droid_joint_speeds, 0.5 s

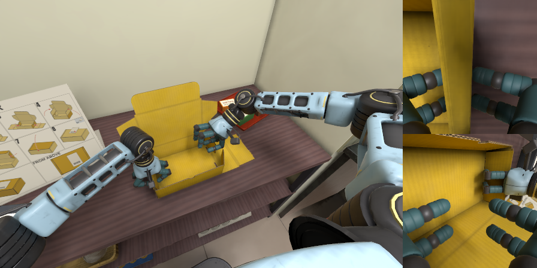R joints 86 68 -105 98 -42 53 97, 464 -187 101, 1 75 -66, 1 66 75, 40, tips 19 -28 113, 19 28 112, -19 28 113, -19 -29 113. L joints 58 11 -74 79 -123 93 152, 467 4 -1, 0 2 -100, 3 100 2, 14, tips 19 9 107, 19 -21 108, -19 -22 108, -19 8 107. Torso joints 675. Base. Camera 126 -35 574, 61 -28 -74, -42 -91 0

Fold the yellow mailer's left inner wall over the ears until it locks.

[0.00, -0.01, 0.00, -0.02, 0.01, 0.01, -0.01, 0.64, 0.000, 0.000, 0.000, 0.000, 0.000, 0.000, 0.000, 0.000, 0.000, 0.000, 0.000, 0.000, 0.02, -0.04, 0.01, -0.03, 0.01, 0.02, 0.00, 0.55, 0.000, 0.012, 0.005, 0.000, -0.031, 0.020, 0.000, -0.039, 0.022, 0.000, 0.015, 0.006, -0.001, 0.000, 0.000, 0.000]
